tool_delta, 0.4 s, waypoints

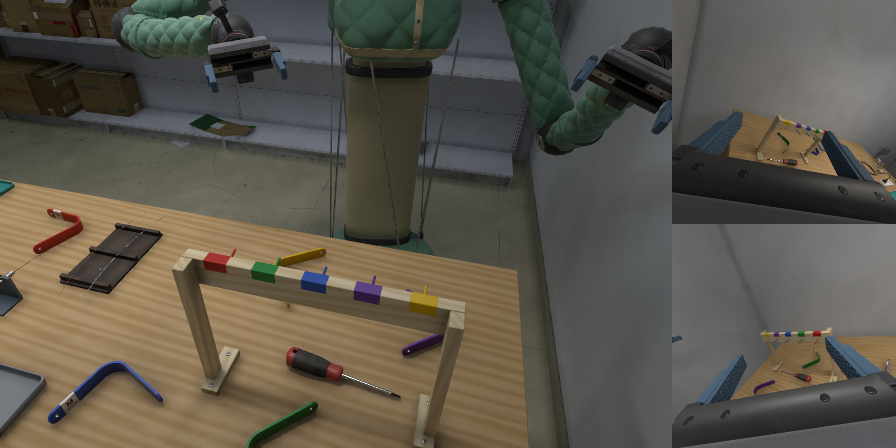R -152 271 762, 30 8 -95, -95 8 -29, 110. L 400 249 599, -60 7 -80, -78 -28 56, 110. Camera 673, 0 61 79, 100 0 0

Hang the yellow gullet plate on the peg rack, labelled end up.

R421520543483477541500 L500500501500500500500
